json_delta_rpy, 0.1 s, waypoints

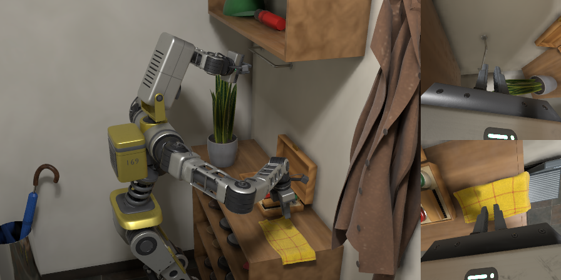R 433 -328 104, 19 -2 -98, -11 -99 0, 14. L 428 12 568, 85 45 -27, -31 1 -95, 14. Base. Camera -353 -1560 1054, 34 85 -41, 93 -37 -1

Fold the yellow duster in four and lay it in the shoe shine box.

{"right": {"position": {"x": 1.2, "y": 2.0, "z": 0.1}, "rotation": {"roll": 0.1, "pitch": 0.7, "yaw": -0.8}}, "left": {"position": {"x": 1.0, "y": 2.7, "z": 7.0}, "rotation": {"roll": 0.0, "pitch": -0.5, "yaw": 0.3}}}
